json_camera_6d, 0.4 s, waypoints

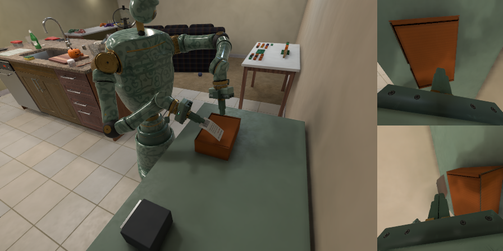R 59 -19 801, 87 48 -13, -28 67 68, 0. L 164 -64 862, 13 93 33, 71 15 -69, 0. Base. Camera 638, -5 -80 -60
{"right": {"position": [0.059, -0.019, 0.801], "rotation": [-0.414, 0.560, -0.718, -0.275, 0.675, 0.685], "gripper": 0.000}, "left": {"position": [0.164, -0.064, 0.862], "rotation": [0.695, -0.329, 0.639, 0.706, 0.146, -0.693], "gripper": 0.000}, "base": [0.000, 0.000, 0.000]}

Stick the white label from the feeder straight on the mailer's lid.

{"right": {"position": [0.114, -0.052, 0.863], "rotation": [-0.412, 0.561, -0.718, -0.276, 0.674, 0.685], "gripper": 0.000}, "left": {"position": [0.200, -0.046, 0.856], "rotation": [0.702, -0.326, 0.634, 0.700, 0.149, -0.698], "gripper": 0.000}, "base": [0.000, 0.000, 0.000]}
